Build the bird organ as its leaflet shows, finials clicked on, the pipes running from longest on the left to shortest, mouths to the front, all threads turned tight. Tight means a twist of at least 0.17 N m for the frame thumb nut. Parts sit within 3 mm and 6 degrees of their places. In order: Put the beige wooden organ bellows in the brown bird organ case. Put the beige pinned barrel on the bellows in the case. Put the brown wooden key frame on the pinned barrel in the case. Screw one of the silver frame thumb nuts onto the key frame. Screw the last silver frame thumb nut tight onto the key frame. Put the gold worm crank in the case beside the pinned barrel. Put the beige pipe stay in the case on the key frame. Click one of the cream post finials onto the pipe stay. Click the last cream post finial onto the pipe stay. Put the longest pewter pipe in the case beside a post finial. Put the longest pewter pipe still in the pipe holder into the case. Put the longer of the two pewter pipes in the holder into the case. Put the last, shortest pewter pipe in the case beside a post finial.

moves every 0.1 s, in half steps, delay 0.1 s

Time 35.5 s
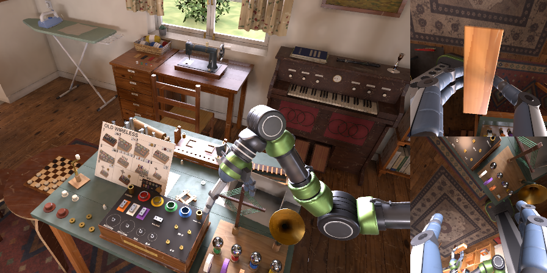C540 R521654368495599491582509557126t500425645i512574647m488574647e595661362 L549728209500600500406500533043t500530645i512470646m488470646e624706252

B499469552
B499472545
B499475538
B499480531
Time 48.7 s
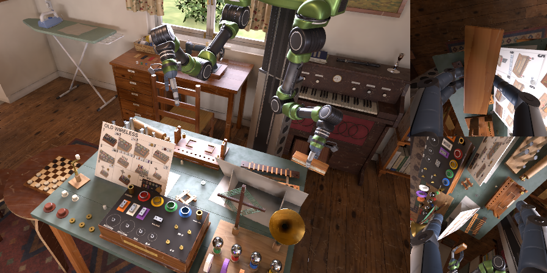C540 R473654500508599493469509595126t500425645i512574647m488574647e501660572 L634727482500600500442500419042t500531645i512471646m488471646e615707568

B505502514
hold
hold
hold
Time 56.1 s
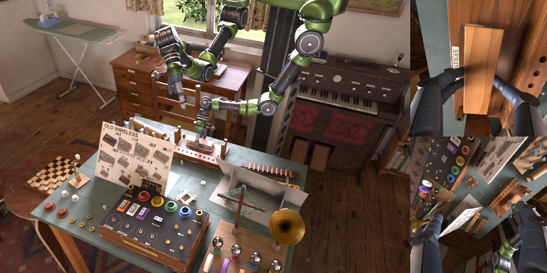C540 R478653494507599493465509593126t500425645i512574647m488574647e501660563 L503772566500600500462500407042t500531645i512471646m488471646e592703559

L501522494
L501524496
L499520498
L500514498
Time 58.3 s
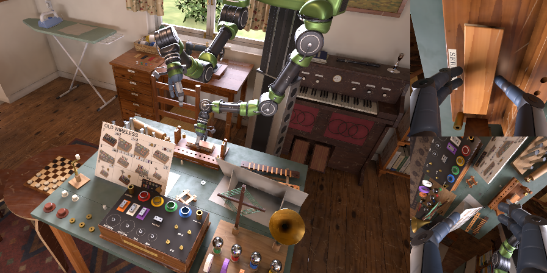C540 R478653494507599493465509593066t500458646i512542647m488542647e501660563 L503776565500600500462500407057t500538645i512464646m488464646e592703559

Rt500497500i500501500m500501500 L499480496i500499501m500499501
Ri500503500m500503500 L501454496500498502500
L505426487502488511500
L514406475505478522500
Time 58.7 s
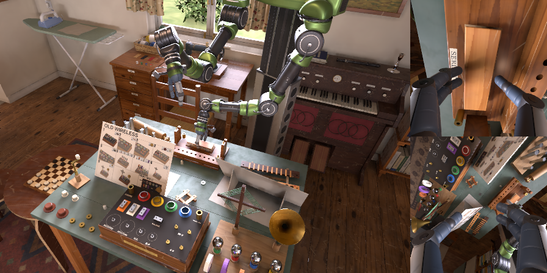C540 R478653494507599493465509593063t500459645i512540647m488540647e501660563 L503771565499600500463500407058t500538645i512463647m488463647e594704559

L529400447507468530500
L543400424506462534500
L556410402507460532500
R497506497 L565422392506460528500
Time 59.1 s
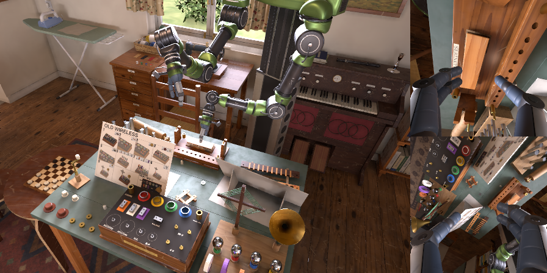C540 R478653494507599493465509593064t500459645i512540646m488540646e501660563 L507756559484599502478498403058t500538645i512463647m488463647e605706556

R486524515500504500500 L571436383504460517500
R475544537502510500500 L576446380504458509500
R460568565502516500500 L578456381504458499500
R447580586501520502500 L582466380506458491500
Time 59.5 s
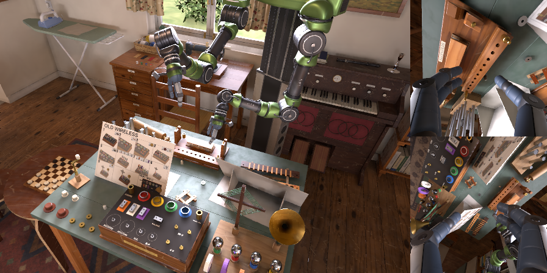C540 R476657498507600493468509594064t500459645i512540646m488540646e501666568 L520742537471596499505501400058t500538645i512463647m488463647e620708553

R440584599501524502500 L586478381511458480500
R436582604504524501500 L588488379515458471500
R435578608504524501500 L590504381521458464500
R435576610504524501500 L586522389524458460500
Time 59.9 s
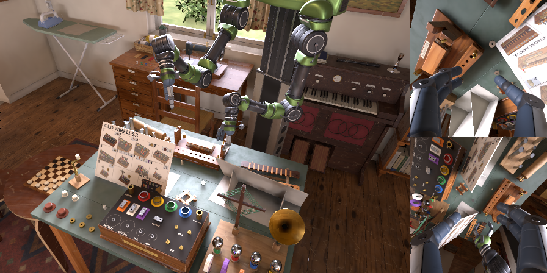C540 R467669513505600493479508598064t500459645i512540646m488540646e500676578 L533738520479598499526505404058t500538645i512463647m488463647e621708553

R434572612504524501500 L568544413525464465500
R434570612504524501500 L545558441521472470500
R434570612504524501500 L522560468513482480500
R434570612504524501500 L510550486
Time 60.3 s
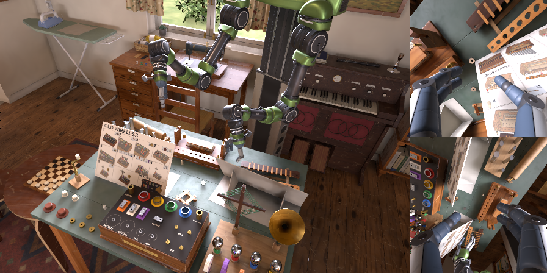C540 R455682533504600494493506600064t500459645i512540646m488540646e500686593 L546743505498599511548511413058t500538645i512463647m488463647e613707549

R434572612504524501500 L503532495
R436572612504524501500
R437578608504524501500
R438582607503524503500
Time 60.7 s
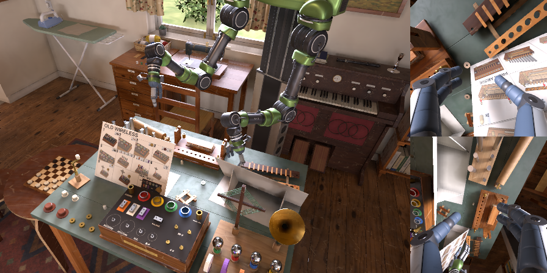C540 R444693553503600495508505600064t500459645i512540646m488540646e502693606 L547749504502599513552510415058t500538645i512463647m488463647e612707548

R439588603503522503500
R440592599504524501500
R443600593504524501500 L499504496
R448608588504524501500
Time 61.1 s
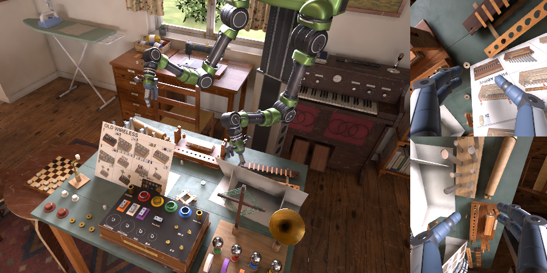C540 R432709574501600496523503597064t500459645i512540646m488540646e506698618 L547749504502599513552510415058t500538645i512463647m488463647e612707548

R454618580504524501500
R459626570504524501500
R465632560504524501500
R470638548503524503500
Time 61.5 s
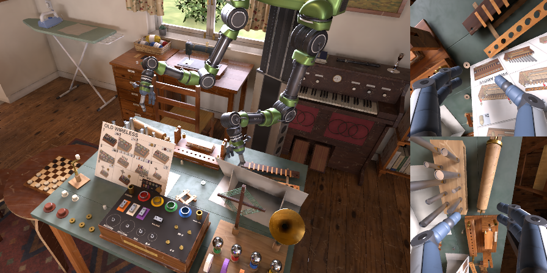C540 R425727586501600498535502594064t500459645i512540646m488540646e509701623 L547749504502599513552510415058t500538645i512463647m488463647e612707548

R477644538503524503500
R483644527501524502500
R490634516502522500500
R494616507502518500500
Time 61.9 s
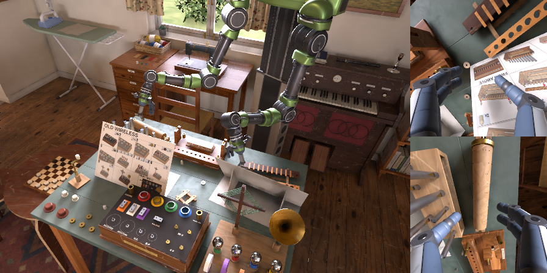C540 R421750594501600499548501588064t500459645i512540646m488540646e513702626 L547749504502599513552510415058t500538645i512463647m488463647e612707548

R496588501
R499562498501506502500
R499534496
R501516496
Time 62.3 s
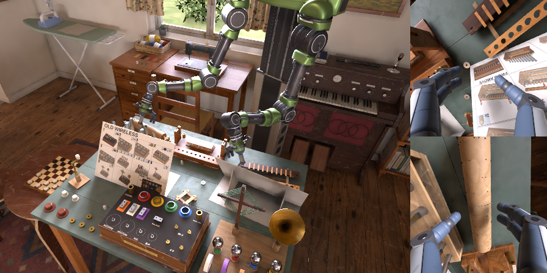C540 R420767596501600500555500584064t500459645i512540646m488540646e513702626 L547749504502599513552510415058t500538645i512463647m488463647e612707548

hold
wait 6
R500502498
hold
R500502500
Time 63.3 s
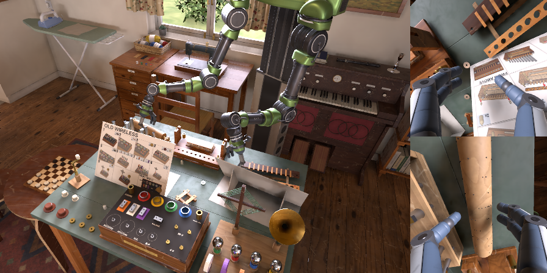C540 R420769596500600500555500583064t500459645i512540646m488540646e514702626 L547749504502599513552510415058t500538645i512463647m488463647e612707548

hold
hold
hold
R500520498
R500536500
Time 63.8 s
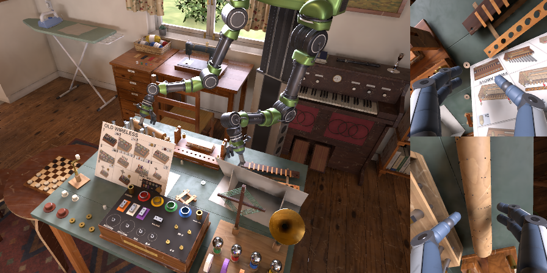C540 R420769596500600500555500583064t500459645i512540646m488540646e514702626 L547749504502599513552510415058t500538645i512463647m488463647e612707548

R500546502
R498540500
R500528498
hold
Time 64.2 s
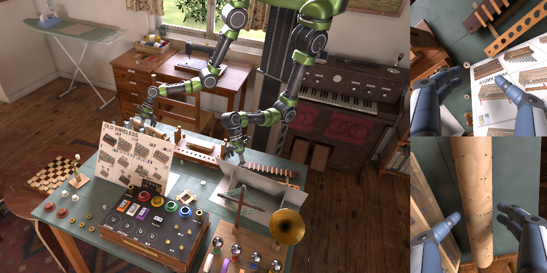C540 R420774597500600500555500583064t500459645i512540646m488540646e513702626 L547749504502599513552510415058t500538645i512463647m488463647e612707548

R500506498
hold
hold
Rt500505500i500495500m500495500
hold
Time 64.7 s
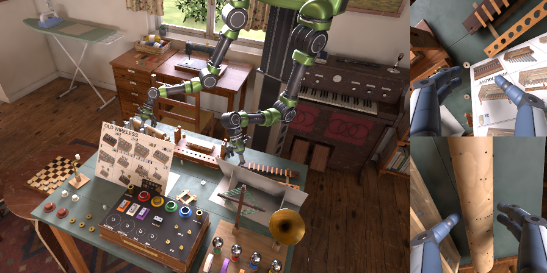C540 R420776597500600500555500583064t500459645i512540646m488540646e512702626 L547749504502599513552510415058t500538645i512463647m488463647e612707548

Rt500505500i500495500m500495500
Rt500505500i500495500m500495500
Rt500505500i500495500m500495500
Rt500505500i500495500m500495500
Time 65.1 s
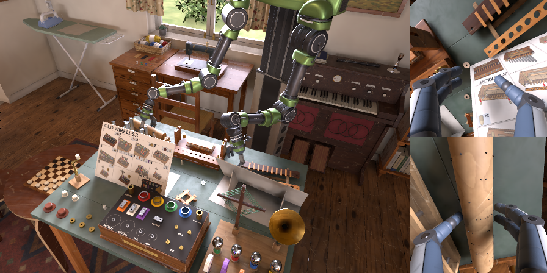C540 R420776597500600500555500583053t500464645i512535647m488535647e512702626 L547749504502599513552510415058t500538645i512463647m488463647e612707548

Rt500499500i500495500m500495500
Rt500504499i500497499m500497499
Rt500515496i500490498m500490498
Rt500526492i500483496m500483496
R501490496t500528491i500480495m500480495
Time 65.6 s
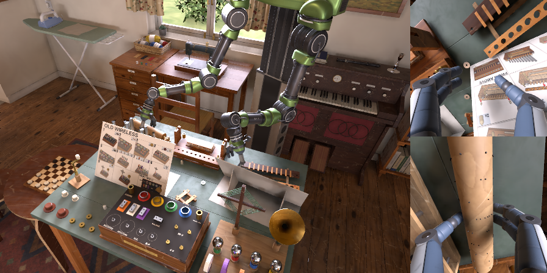C540 R420776597500600500555500583046t500467645i512531646m488531646e512702626 L547749504502599513552510415058t500538645i512463647m488463647e612707548

R500466498i500479494m500479494
R501436494i500478494m500478494
R507412489498498501500
R521398474495496503500
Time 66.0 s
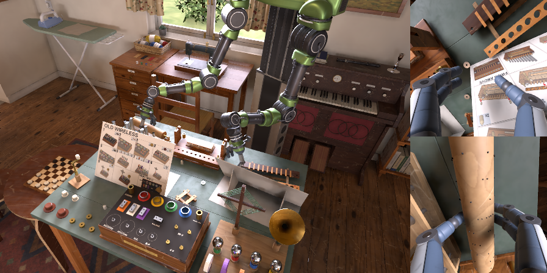C540 R420771597500600500555500583044t500469644i512531646m488531646e514702626 L547749504502599513552510415058t500538645i512463647m488463647e612707548

R542392454493494504500
R565396435490494506500
R584406423490492506500
R600422417488492505500
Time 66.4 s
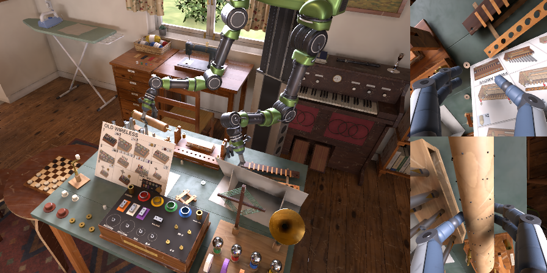C540 R426754591497600496553505585044t500469644i512531646m488531646e520705626 L547749504502599513552510415058t500538645i512463647m488463647e612707548

R608436417488492505500
R615448420488494505500
R622456426491494504500
R631464432489492504500
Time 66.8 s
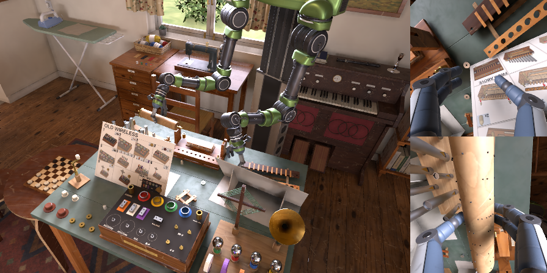C540 R444741577493599489549513586044t500469644i512531646m488531646e534707628 L547749504502599513552510415058t500538645i512463647m488463647e612707548

R636472440489492504500
R641482451488492505500
R645490462488492505500
R648504475486492505500
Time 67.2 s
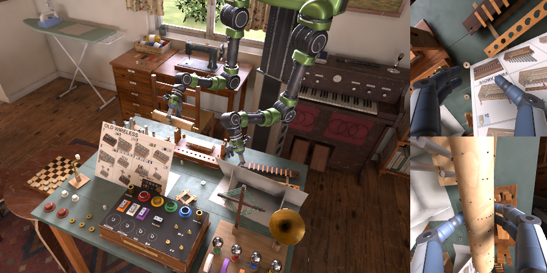C540 R467736567491598483544520587044t500469644i512531646m488531646e548708636 L547749504502599513552510415058t500538645i512463647m488463647e612707548

R647518486486490505500
R636540497486490505500
R618564505487490503500
R588580509489492502500
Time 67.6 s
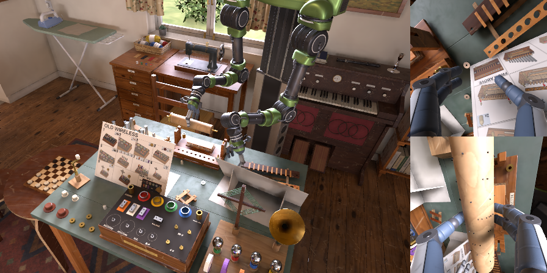C540 R491738564488596475539528588044t500469644i512531646m488531646e562704653 L547749504502599513552510415058t500538645i512463647m488463647e612707548

R554582507491494502500
R526572502
R511558498
R505538495
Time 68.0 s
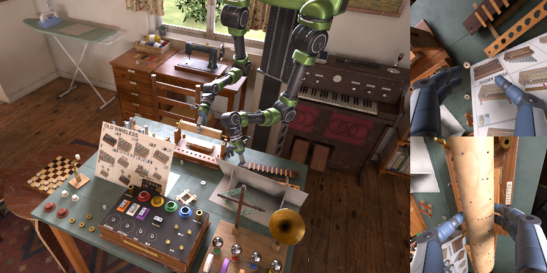C540 R503751565487594469535534588044t500469644i512531646m488531646e567700664 L547749504502599513552510415058t500538645i512463647m488463647e612707548

R503520495
R503508495500500500500
hold
hold
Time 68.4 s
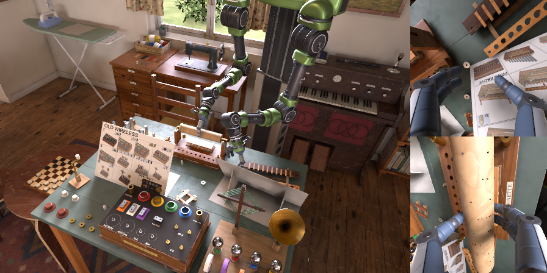C540 R503755565487594468534534588044t500469644i512531646m488531646e567700664 L547749504502599513552510415058t500538645i512463647m488463647e612707548

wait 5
R501502494
R499506494
R499516496
R499524496502502500500
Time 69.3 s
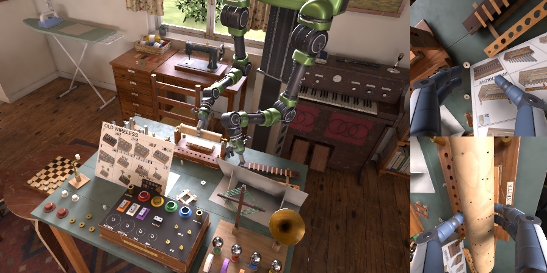C540 R503756565487594468534534587044t500469644i512531646m488531646e567700664 L547749504502599513552510415058t500538645i512463647m488463647e612707548

R501530496
R503532495
R503532495500500500500
R503532495
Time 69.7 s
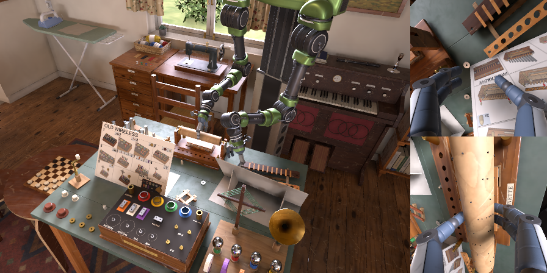C540 R502762565487594469535534587044t500469644i512531646m488531646e566700663 L547749504502599513552510415058t500538645i512463647m488463647e612707548

R503530495
R503524495
R505516495
hold
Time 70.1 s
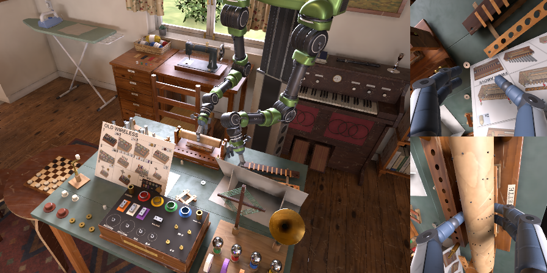C540 R502766565487594468535534587044t500469644i512531646m488531646e566700662 L547749504502599513552510415058t500538645i512463647m488463647e612707548

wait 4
R503502495
hold
hold
R503504495t500519495i500483496m500483496
Rt500507499i500494499m500494499
Rt500499500i500501500m500501500
Rt500498500i500502500m500502500
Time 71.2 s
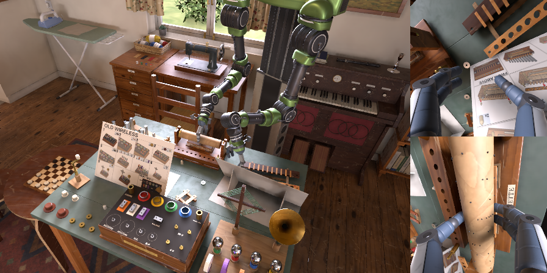C540 R503766566487594468535534587046t500468645i512532646m488532646e566700662 L547749504502599513552510415058t500538645i512463647m488463647e612707548

Rt500498500i500503500m500503500
Rt500497500i500504500m500504500
Rt500495500i500504500m500505500
hold
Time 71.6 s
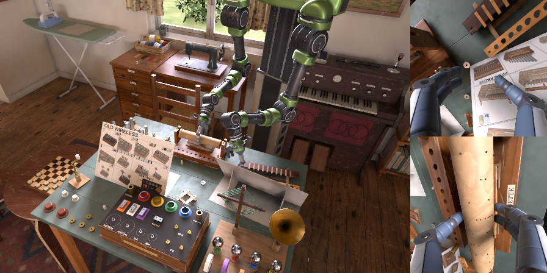C540 R503766566487594468535534587053t500465645i512535646m488535646e566700662 L547749504502599513552510415058t500538645i512463647m488463647e612707548

Ri500502500m500502500
Rt500499501
R505498495 L499500494
R508480502 L500480473501504502500
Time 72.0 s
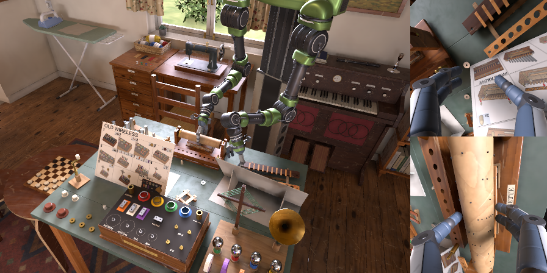C540 R503766566487594468535534587059t500461645i512537646m488538646e566700662 L547749504502599513552510415058t500538645i512463647m488463647e612707548

R511458507503498503500 L501454451499508506500
R511444505514482520500 L504424423498512508500
R514440495526464539500 L506404407498514510500
R518440484536446556500 L506392395497514512500
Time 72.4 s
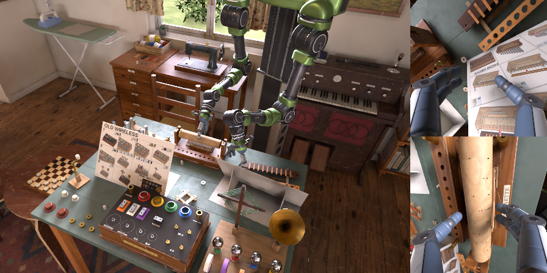C540 R504759567483594471528533590059t500461646i512538646m488538646e567699665 L547740495499599513547512413058t500538645i512463647m488463647e610707546

R526442475543438563500 L507390391497516512500
R535446467544432568500 L507388391497516512500
R542450463544430568500 L507388391497516512500
R547458458542428567500 L507388391497516512500
